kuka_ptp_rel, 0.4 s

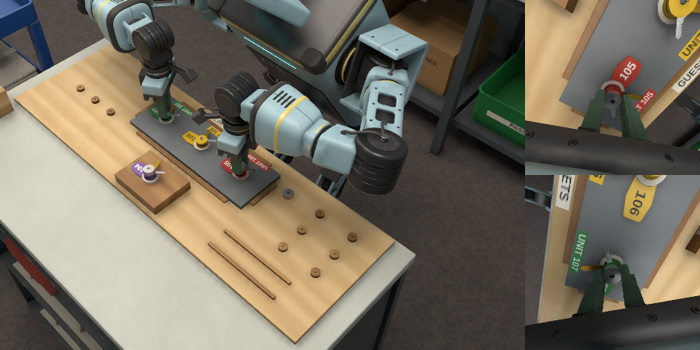R joints 129 37 -82 122 -79 97 -37, 409 -130 61, 0 0 -100, 84 55 0, 23. L joints 137 38 -91 122 -76 91 15, 406 129 62, 0 0 -100, -94 -34 0, 23. Torso joints 334. Base. Camera 1026 804 1097, -46 -45 -76, -70 72 0

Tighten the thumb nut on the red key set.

R: PTP_REL {A1 2.51, A2 0.23, A3 -2.98, A4 -0.05, A5 0.93, A6 -2.07, A7 47.58}
R: GRIP(18.7)
L: PTP_REL {A1 -3.19, A2 -0.23, A3 3.33, A4 -0.06, A5 -1.47, A6 2.52, A7 -47.27}
L: GRIP(18.1)
